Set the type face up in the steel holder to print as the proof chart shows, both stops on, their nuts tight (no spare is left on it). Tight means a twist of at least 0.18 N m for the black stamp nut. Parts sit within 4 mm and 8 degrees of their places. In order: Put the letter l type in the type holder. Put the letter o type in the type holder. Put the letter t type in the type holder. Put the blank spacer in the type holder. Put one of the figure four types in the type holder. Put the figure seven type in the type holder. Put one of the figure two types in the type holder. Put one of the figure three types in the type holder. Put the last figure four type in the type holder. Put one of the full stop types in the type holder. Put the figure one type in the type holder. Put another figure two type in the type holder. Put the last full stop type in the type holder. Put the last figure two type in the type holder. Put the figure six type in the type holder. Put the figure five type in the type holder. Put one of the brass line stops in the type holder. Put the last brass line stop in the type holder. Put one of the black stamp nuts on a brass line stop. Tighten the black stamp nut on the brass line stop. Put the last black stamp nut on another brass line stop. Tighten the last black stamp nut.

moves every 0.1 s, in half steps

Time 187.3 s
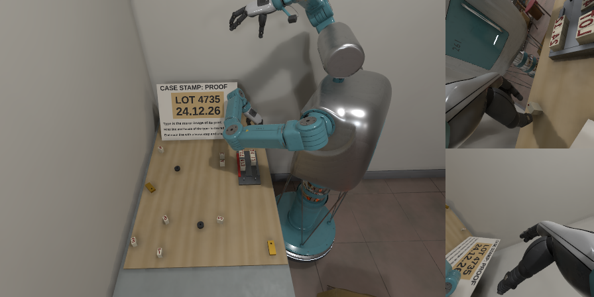C546 R522585487471589535404471497096t515488623i521606624m504606625e599579523 L541715494513597522413500550021t515479625i516428626m506457574e511669430

L497528499
L498526501t500496500i500505500
L500520500t500494500i500508500
L502514499t500494499i500508499
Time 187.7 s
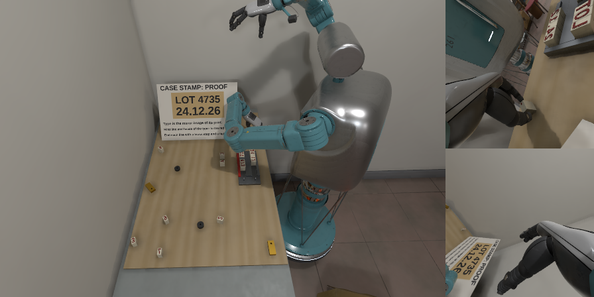C546 R522585487471589535404471497096t515488623i521606624m504606625e599579523 L541720494513597522413500549014t515474625i516433626m507457574e512671429

L500508500t500494499i500508499
Lt500495500i500507500
Lt500499500i500502500
Lt501496499i501505498m500500498
